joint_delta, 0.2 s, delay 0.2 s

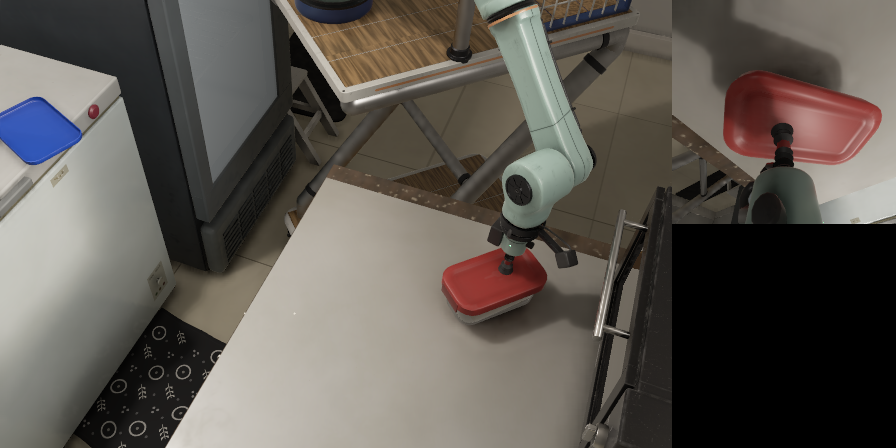R joints -99 68 -1 65 -7 45 162, 241 651 65, 10 5 -99, 85 51 11, 0. Camera 780 1215 1021, -25 -61 -76, -92 38 0

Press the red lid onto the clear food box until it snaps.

R489521478487527491486500
